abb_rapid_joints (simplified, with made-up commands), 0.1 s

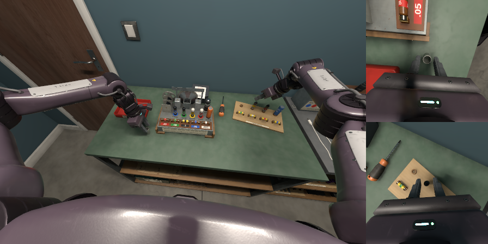R joints 88 28 -110 20 -54 34 66, 741 -392 106, 41 24 -88, 50 -86 0, 31. L joints 95 56 -110 97 -66 10 42, 487 251 55, 0 -21 -98, -100 -1 0, 34. Torso joints 727. Base. Camera 131 8 609, 60 7 -80, 11 -99 0
T_ROB_R: MoveAbsJ [88.3,28.2,-110.4,19.7,-53.7,34.0,65.8], v10, fine, tool0;
T_ROB_R: g_MoveTo 31.2;
T_ROB_L: MoveAbsJ [94.6,56.3,-109.8,97.3,-65.7,9.7,41.8], v10, fine, tool0;
T_ROB_L: g_MoveTo 34.2;
Set_torso [726.6];
Set_base [0.0,0.0,0.0];

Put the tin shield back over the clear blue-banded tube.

T_ROB_R: MoveAbsJ [88.3,28.2,-110.3,19.8,-53.7,33.9,65.7], v10, fine, tool0;
T_ROB_L: MoveAbsJ [92.8,56.1,-110.2,96.6,-63.9,8.6,41.1], v150, fine, tool0;
